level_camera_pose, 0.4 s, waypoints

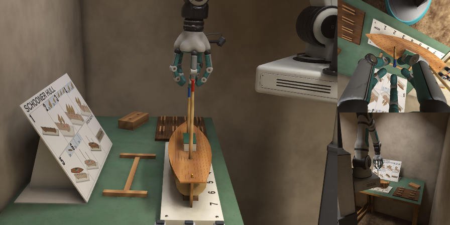R 64 240 1144, -5 100 2, -51 -1 -86, 37, tips 0 -26 147, 25 -8 146, 16 21 147, -16 22 146, -25 -8 147. Base. Camera 517, 0 28 96, 100 -1 0
R516560536495600502449499414037t500500500i500500500m500500500r500500500l500500500 B500500500

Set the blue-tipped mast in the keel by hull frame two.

R516551536473596501450487414057t500489500i511496500m507509500r493509500l489497500
